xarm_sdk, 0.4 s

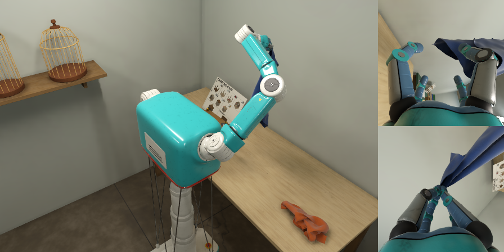R 527 -51 823, 87 3 -49, -12 98 -16, 0, tips 0 -6 125, 3 0 126, 0 7 124, -7 0 125. L 490 24 303, 89 -43 16, 20 67 72, 85, tips 0 49 123, 49 0 123, 0 -49 123, -49 0 123. Base. Camera -576 -939 1353, 46 67 -59, 81 -58 -2
right.set_servo_cartesian([527.4, -50.5, 823.1, -162.4, 58.8, -157.6])
right.set_gripper_position(0)
right.move_thumb(0.0, -5.7, 125.5)
right.move_index(2.8, 0.0, 126.4)
right.move_middle(0.0, 7.2, 123.6)
right.move_ring(-7.3, 0.0, 124.8)
left.set_servo_cartesian([490.5, 23.6, 302.9, 77.8, 42.5, 55.9])
left.set_gripper_position(570)
left.move_thumb(0.0, 49.0, 122.8)
left.move_index(49.2, 0.0, 123.2)
left.move_middle(0.0, -49.1, 123.0)
left.move_ring(-49.0, 0.0, 123.3)
base.move(0.0, 0.0, 0.0)

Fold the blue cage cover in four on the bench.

right.set_servo_cartesian([528.8, -38.8, 827.3, -162.3, 58.9, -157.5])
right.move_thumb(0.0, 22.4, 104.9)
right.move_index(-36.2, 0.0, 95.5)
right.move_middle(0.0, -24.9, 96.7)
right.move_ring(27.0, 0.0, 95.6)
left.set_servo_cartesian([494.6, 21.2, 298.6, 76.8, 42.7, 57.7])
left.set_gripper_position(573)
left.move_thumb(0.0, 49.1, 122.8)
left.move_index(49.6, 0.0, 123.2)
left.move_middle(0.0, -48.9, 122.8)
left.move_ring(-48.8, 0.0, 123.1)
